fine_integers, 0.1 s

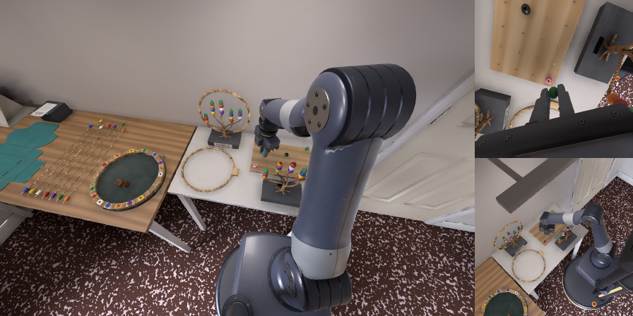R 475 147 142, 0 0 -100, -81 -58 0, 16. Base. Camera 13 169 714, 58 12 -81, 20 -98 0
47477,14692,14197,27932,-14324,-45,1642,0,0,0

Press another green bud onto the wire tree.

45193,12761,18741,26050,-17504,-51,932,-2,-5,-4
